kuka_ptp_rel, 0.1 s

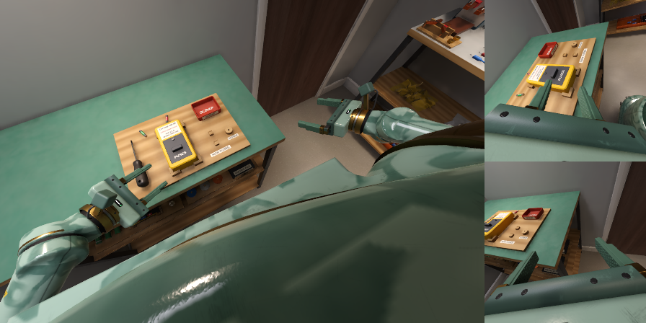R joints -65 56 37 128 120 -9 117, 350 -391 119, 82 35 -44, 40 -91 2, 110. L joints -9 46 -17 142 58 -51 146, 353 126 124, 53 -68 -50, -81 -25 -53, 50. Torso joints 326. Camera 124 -26 538, 37 -18 -91, -44 -90 0

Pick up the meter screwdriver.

L: PTP_REL {A1 2.64, A2 1.12, A3 -2.42, A4 -0.04, A5 -1.63, A6 -1.35, A7 -5.00}
